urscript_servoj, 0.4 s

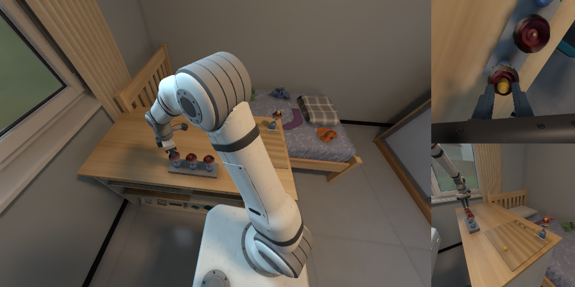R joints -56 33 103 0 45 110, 363 443 161, 1 0 -100, -81 -59 -1, 26. Torso joints 533. Base. Camera -2 163 757, 60 11 -79, 17 -98 0
servoj([-0.9725, 0.5683, 1.7903, -0.0052, 0.7780, 1.9184])
rq_move(194)
set_torso([0.533])
set_base([0.000, 0.000, 0.0000])

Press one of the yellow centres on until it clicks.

servoj([-0.9724, 0.5518, 1.7836, -0.0051, 0.8010, 1.9181])
